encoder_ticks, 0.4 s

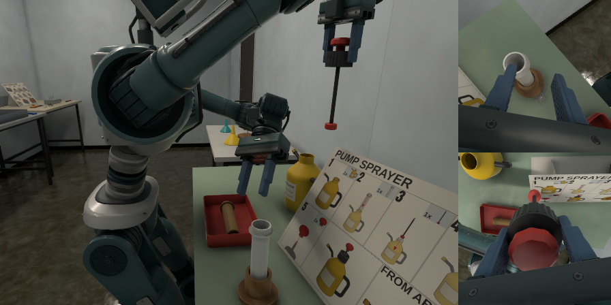R joints 128 24 -97 71 -59 110 -151, 472 -135 482, 0 0 -100, 36 -93 0, 57. L joints 69 -7 -78 94 87 -64 132, 256 -244 215, -34 -61 -72, -67 69 -26, 44. Torso joints 426. Base. Camera 132 -750 448, 14 95 -29, 99 -14 1
3506,2326,950,2858,1373,3295,328,57,2832,1974,1157,3117,3043,1316,3551,44,426,0,0,2048

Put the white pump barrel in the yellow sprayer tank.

3506,2324,950,2855,1374,3296,328,46,2839,1843,1163,2929,3077,1312,3696,44,426,0,0,2048
